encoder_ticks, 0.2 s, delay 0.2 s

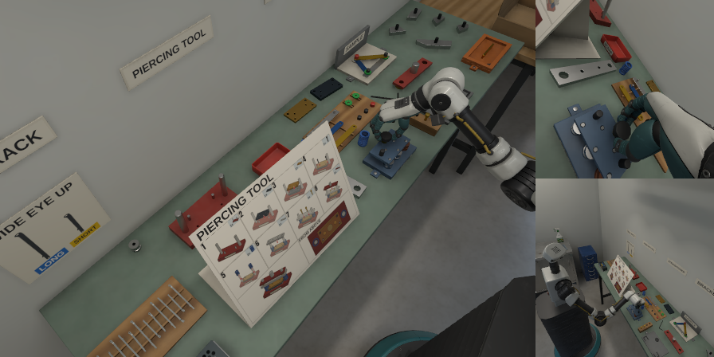R joints 34 35 90 49 -87 -20, 556 -402 76, 0 -1 -100, 92 40 -1, 26, tips 15 26 124, 24 67 125, 6 68 125, -10 41 58, -22 41 52. Torso joints 337. Base. Camera 397 400 917, 35 -46 -82, -82 -58 -2
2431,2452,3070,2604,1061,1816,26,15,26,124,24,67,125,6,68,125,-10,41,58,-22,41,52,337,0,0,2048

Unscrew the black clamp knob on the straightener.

2577,2439,2850,2747,915,1404,29,16,24,124,24,69,125,5,71,125,-10,40,58,-22,41,53,337,0,0,2048
